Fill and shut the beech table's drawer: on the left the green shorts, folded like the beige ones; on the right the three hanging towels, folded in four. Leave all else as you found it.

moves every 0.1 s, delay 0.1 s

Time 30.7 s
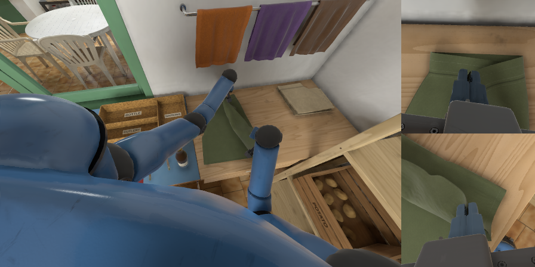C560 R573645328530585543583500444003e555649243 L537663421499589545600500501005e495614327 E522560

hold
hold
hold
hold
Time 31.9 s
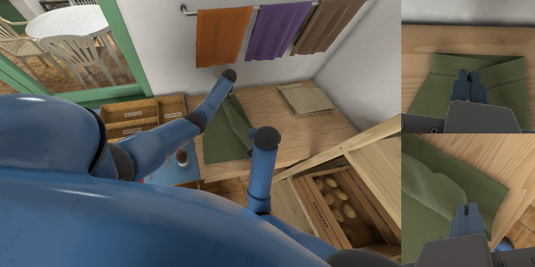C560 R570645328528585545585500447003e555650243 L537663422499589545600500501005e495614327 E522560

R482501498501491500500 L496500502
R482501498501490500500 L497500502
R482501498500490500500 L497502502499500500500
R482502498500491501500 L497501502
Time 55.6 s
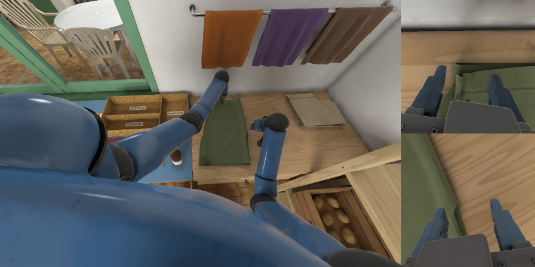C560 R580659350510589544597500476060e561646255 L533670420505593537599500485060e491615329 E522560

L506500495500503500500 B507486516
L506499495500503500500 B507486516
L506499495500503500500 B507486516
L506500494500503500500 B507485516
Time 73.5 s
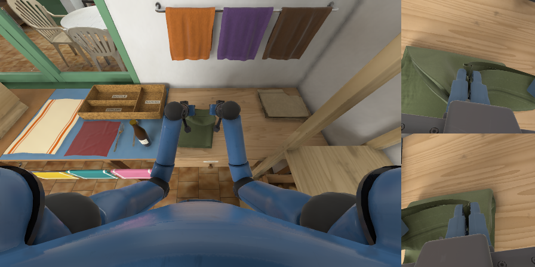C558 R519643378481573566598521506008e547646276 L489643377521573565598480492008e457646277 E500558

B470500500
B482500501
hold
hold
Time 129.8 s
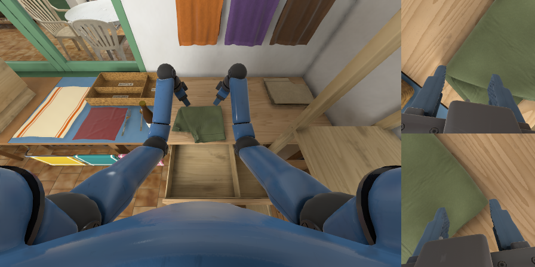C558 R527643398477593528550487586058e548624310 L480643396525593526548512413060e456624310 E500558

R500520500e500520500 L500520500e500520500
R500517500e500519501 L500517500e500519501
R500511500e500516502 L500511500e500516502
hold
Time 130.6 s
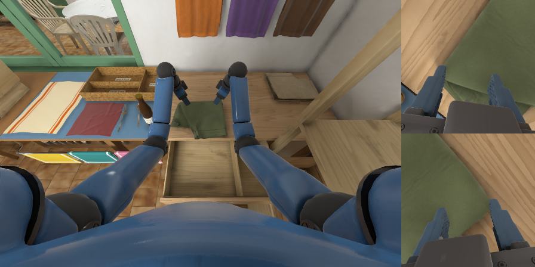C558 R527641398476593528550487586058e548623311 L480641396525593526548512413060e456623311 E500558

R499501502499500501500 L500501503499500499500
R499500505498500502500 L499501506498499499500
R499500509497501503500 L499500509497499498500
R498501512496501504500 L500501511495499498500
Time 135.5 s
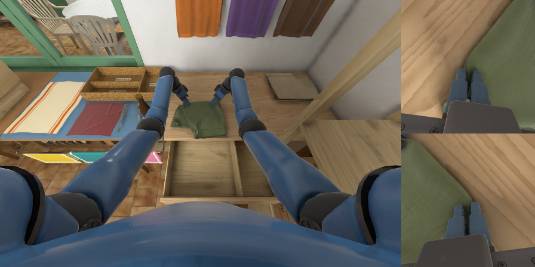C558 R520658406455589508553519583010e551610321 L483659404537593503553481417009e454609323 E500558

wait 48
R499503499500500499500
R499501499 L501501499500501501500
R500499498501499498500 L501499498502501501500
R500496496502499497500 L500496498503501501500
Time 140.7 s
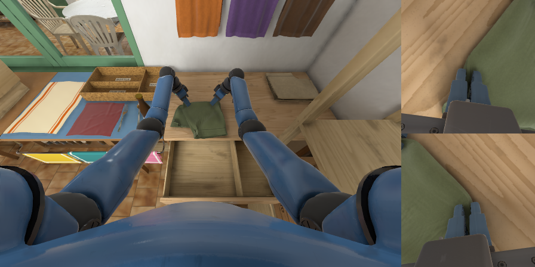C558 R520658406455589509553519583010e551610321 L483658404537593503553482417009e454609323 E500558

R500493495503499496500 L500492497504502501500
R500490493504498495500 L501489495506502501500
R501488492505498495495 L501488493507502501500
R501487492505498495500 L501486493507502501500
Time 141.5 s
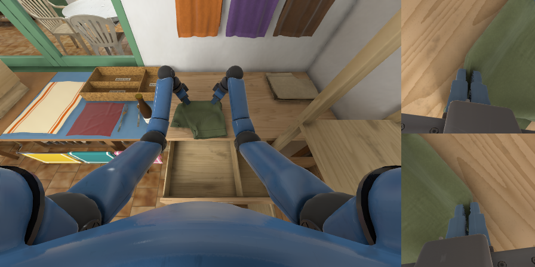C558 R521650400467592519551500586008e548621313 L483650399534592517549498413008e455621314 E500558

R502486487506501497500 L502486487506499503500
R502487485506501496500 L502487486506499503500
R502487485506501496500 L502487485507499503500
R502488486506501497500 L502488485506499503500
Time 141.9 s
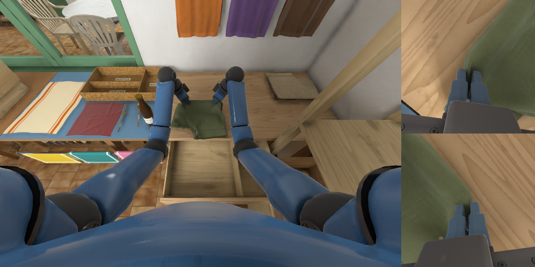C558 R521644394472592528552490585008e547627307 L484644394530592527550509414008e456627308 E500558

R502490488505501497500 L502490487505499503500
R502492490504500498500 L502492490504500502500
R502494493503500498500 L501495493502500501500
L500498496
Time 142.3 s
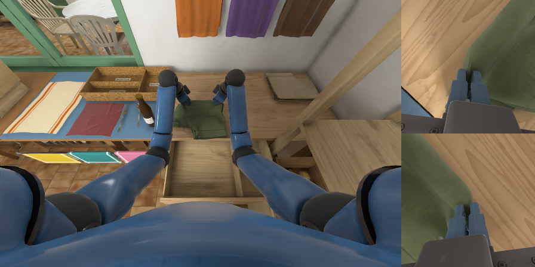C558 R522639389476590536552481583008e546631302 L484639388526590535551518416008e457631302 E500558

R500499499 L500499499
hold
hold
hold
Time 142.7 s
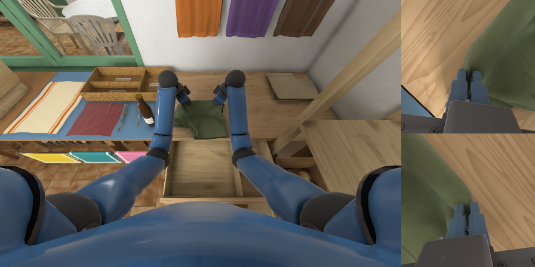C558 R522639388477590537552479583008e546631301 L485639387526590536551519416008e458631302 E500558

R500497500 L500497499
R500493500e500493501 L500492499e501494500
R500487499e500487500 L500486500e500487500
R500482499e500482500 L500482500e500482500
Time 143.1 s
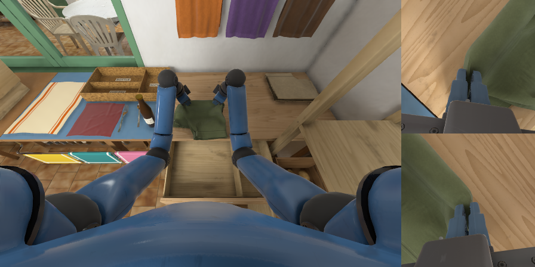C558 R522638388477590537552479583008e546631302 L485638387526590535551519416008e458631302 E500558

R500477499e500479501 L500478499500500501500e501480501
R500474500e500478502 L500474499e501478502
R501476500e500478502 L500475500e500479501
R501478500e500479500 L500479500e500480500
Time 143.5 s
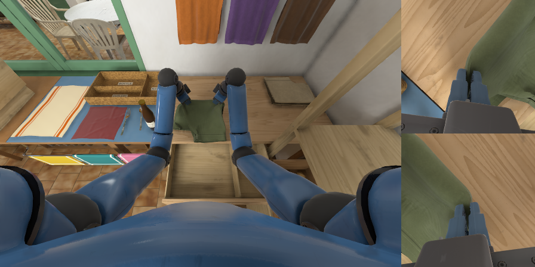C558 R522637388477590537552479583008e546631302 L485637387525590536551519416008e458631303 E500558

R500479499e500480500 L500480499e500480499
R500481499e500480499 L500481499e499481499
R500481499e500480499 L499480499e499480499
R500479500e500479500 L499479500e499480499
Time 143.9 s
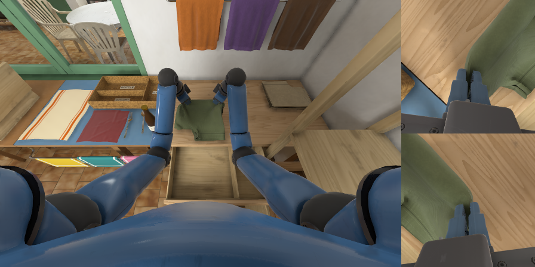C558 R522637388477590537552479583008e546632302 L485637387525590535551519416008e458632303 E500558

R500478500e500479501 L500478500e500479500
R500478500e500479501 L500478500e500480500
R500479499e500480500 L500479499e500480500
R501479499e500480500 L500480499e500481499
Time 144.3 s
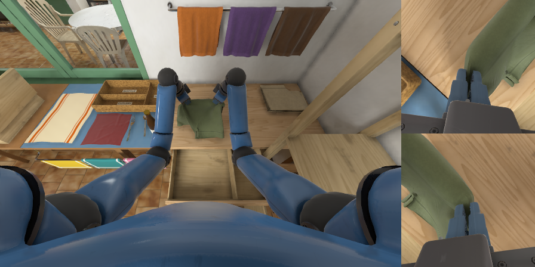C558 R522637388477590537552479583008e546632302 L485636387525590536551519416008e458632303 E500558

R501480499e500480500 L500480499e500481499
R500480500e500480500 L500480500e500480499
R500480500e500480500 L500479500e500480500
R500480499e500480500 L499480499e500481499
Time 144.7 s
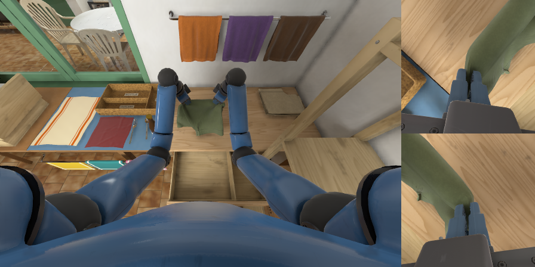C558 R522637388477590537552479583008e546632302 L485637387525590536551519416008e458632303 E500558

R500480499e500480499 L499481499e499481499
R500484499e500481498 L500484499e499482497
R500489499e501486498 L500488500e499486498
L500494500
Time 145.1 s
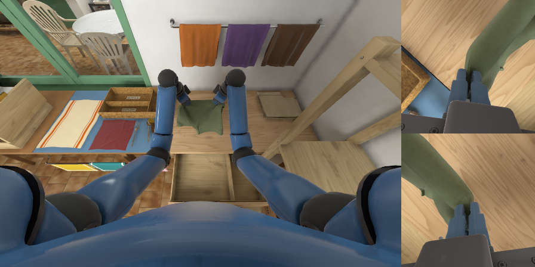C558 R522638388477590537552479583008e546632302 L485638387525590535551519416008e458632302 E500558

R501498500
hold
hold
hold
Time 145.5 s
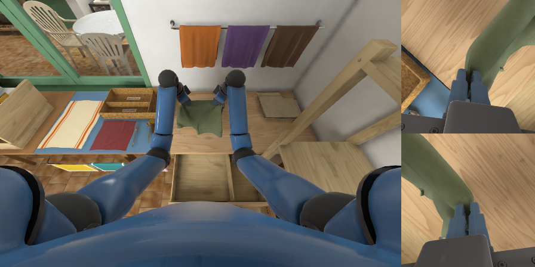C558 R522638388477590537552479583008e546631301 L485638387525590535551519416008e458631302 E500558

R500498499
hold
hold
hold
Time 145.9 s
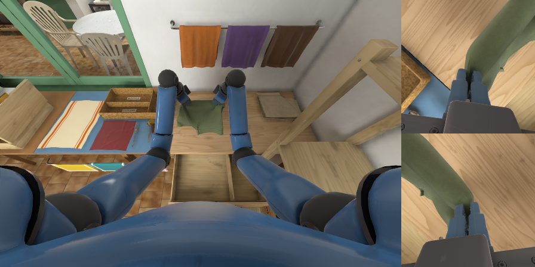C558 R522638388477590537552479583008e546631302 L485638387525590535551519416008e458631302 E500558

hold
hold
hold
hold
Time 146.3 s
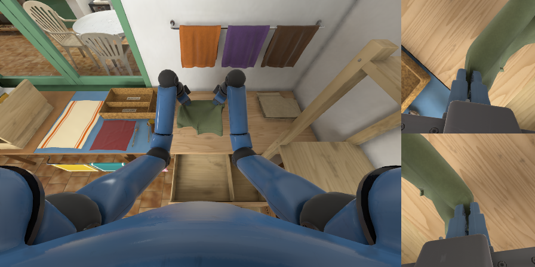C558 R522638388477590537552479583008e546631301 L485638387525590535551519416008e458631302 E500558

hold
hold
hold
hold
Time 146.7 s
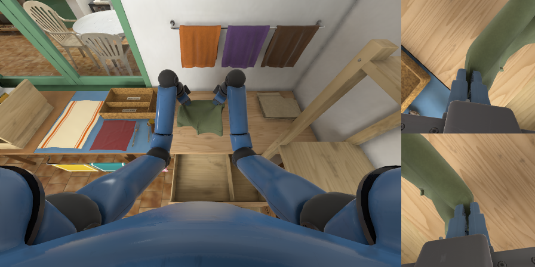C558 R522638388477590537552479583008e546631302 L485638387525590535551519416008e458631302 E500558

hold
hold
hold
hold
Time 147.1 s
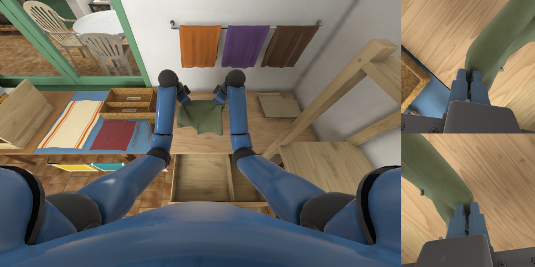C558 R522638388477590537552479583008e546631302 L485638387525590535551519416008e458631302 E500558

hold
hold
hold
hold
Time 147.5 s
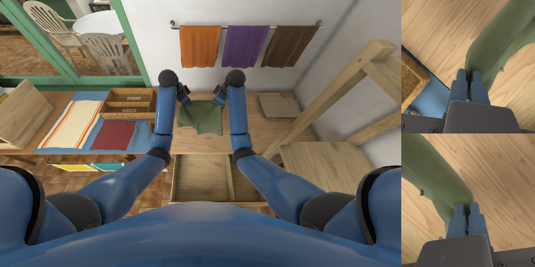C558 R522638388477590537552479583008e546631302 L485638387525590535551519416008e458631302 E500558

hold
hold
hold
hold
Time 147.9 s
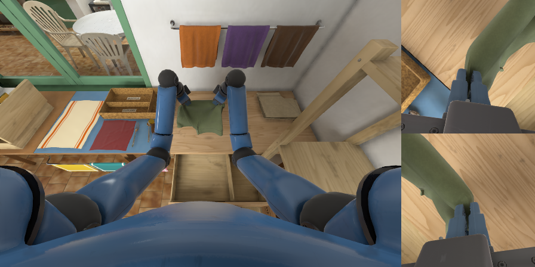C558 R522638388477590537552479583008e546631302 L485638387525590535551519416008e458631302 E500558

hold
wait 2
B496500500
B485499500
B470499500
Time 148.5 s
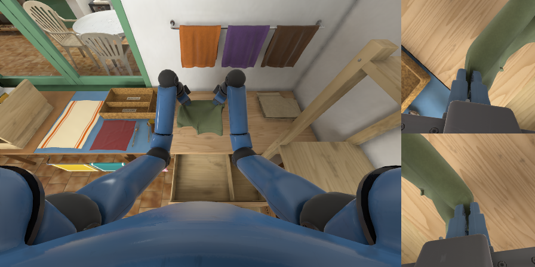C558 R522638388477590537552480583008e546631301 L485638387525590535551519416008e458631301 E500558

L500496494501500500500 B457498499
B448498499
B444497499
B446497499
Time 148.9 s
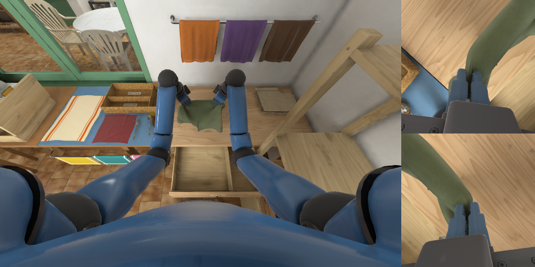C558 R522639388477590537552480583008e546631301 L485639387525590535551519416008e458631301 E500558

B453498499
B465499500
B480499500
hold
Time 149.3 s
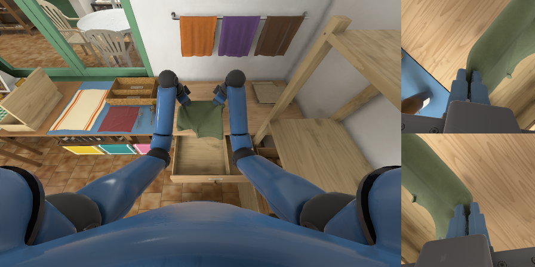C558 R522638389477590538552479583008e546631304 L484638388525590536551520416008e457632304 E500558

hold
hold
hold
hold
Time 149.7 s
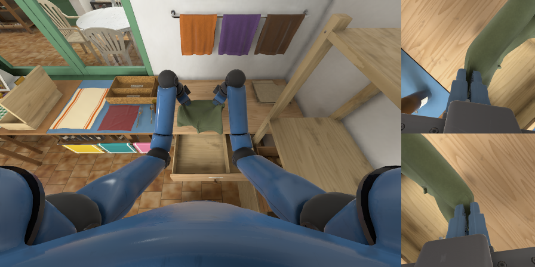C558 R522639388477590537552480583008e546631301 L485639387525590536551519416008e458631301 E500558

hold
hold
hold
hold
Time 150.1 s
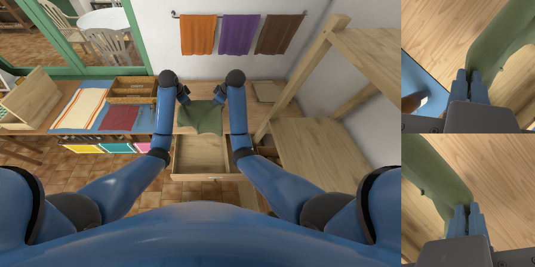C558 R522638388477590537552479583008e546631302 L485638387525590536551519416008e458631303 E500558

hold
hold
R500499495 L500499494
R500499490502500499500 L500499490502500501500
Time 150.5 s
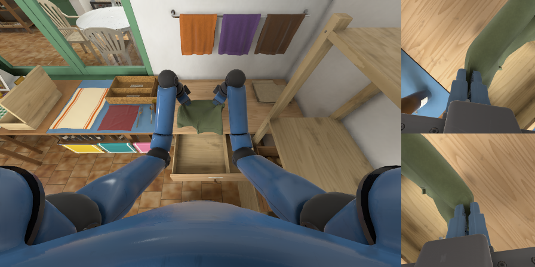C558 R522638388477590537552480583008e546631301 L485638387525590536551519416008e458631301 E500558

R500501485 L500501485
R500502481502501499500 L500503481503499501500
R500504478503501498500 L499504479504499502500
R500505476504501498500 L499505476503499502500
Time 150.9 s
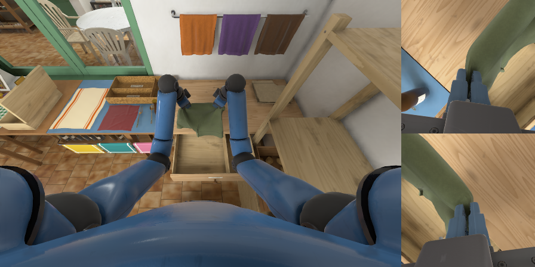C558 R522639382478589539552477582008e546635297 L485639381524589539551522417008e458635296 E500558

R500505476504501498500 L500505475503499502500
R500506476504501498500 L500505475504499502500
R500507476504500498500 L500506476504499502500
R500507476503500498500 L500507476503499502500
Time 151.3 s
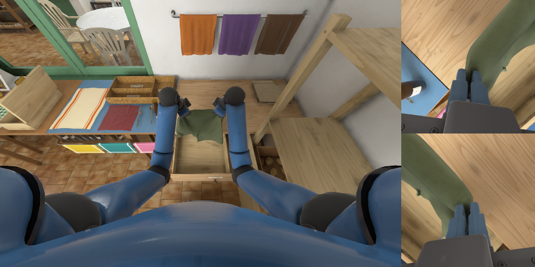C558 R522642372481587545553470579008e546642285 L484642371521587544552528419008e457642286 E500558

R500507476503501498500 L500508476503499502500
R500508476502501498500 L500509476503500502500
R500509476501501498500 L500509476
R501510475500501498500 L500509475500499501500
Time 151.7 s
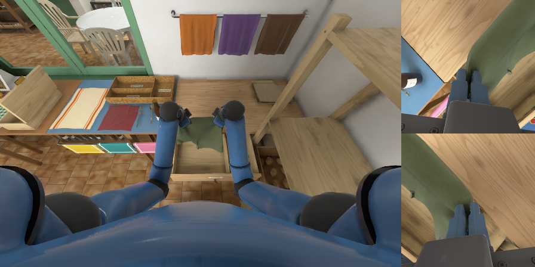C558 R522645362484586549553465578008e547647274 L484645360518585549552534421008e456647274 E500558

R501511475500501498500 L500511475500498502500
R500512475500501498500 L500512476500499502500
R500512476500501498500 L500512476500499502500
R500513477500501498500 L500513476500499502500
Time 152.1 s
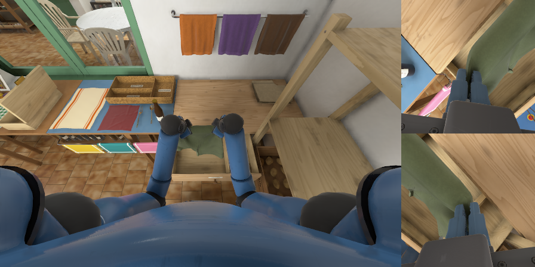C558 R522650352486586550553464577008e549650262 L484650351516586549552535422008e453650262 E500558

R500514478500501498500 L500514478
R500515479 L500515479500499502500
R501515481499501498500 L500516481499499502500
R501516482 L500517483
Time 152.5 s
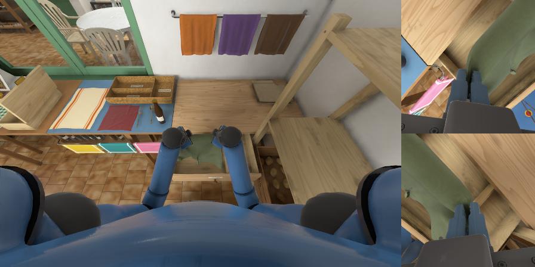C558 R522657341489586550553463576008e552652250 L485657340513586550552537423008e450652251 E500558

R500518484498500499500 L499518484498499502500
R500520485497501499500 L499519484496499502500
R500522485496501498500 L500521485496500501500
R500523486496500498500 L500523486496500501500
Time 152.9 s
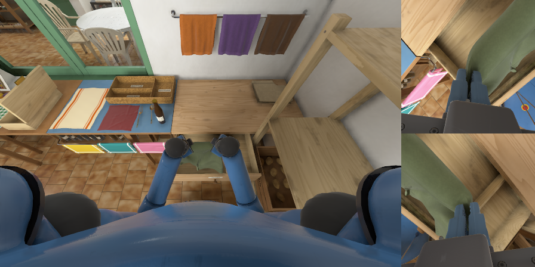C558 R522664335491587548553464576008e556652242 L484664333510587547553536423008e446652243 E500558

R500521488496500499500 L500522489496499501500
R501519491496501499500 L500519491497499501500
R501515494 L500514493498500501500
R500510495498500499500 L500510495498500501500
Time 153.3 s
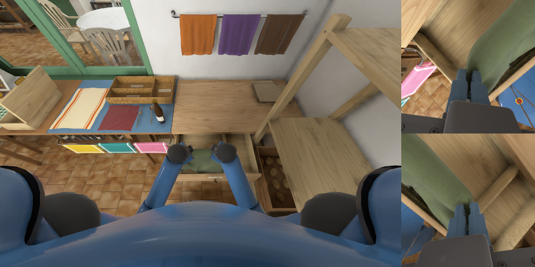C558 R522675329493591542553468578008e558652237 L484675328509590542553531421008e443652238 E500558

L500505498
hold
R500499500
hold
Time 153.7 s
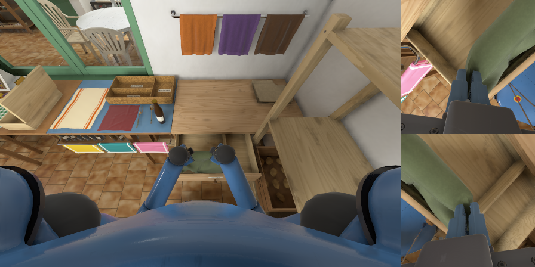C558 R522678327494591540553469579008e559652236 L485678326508591540553530421008e442652237 E500558

hold
hold
hold
hold
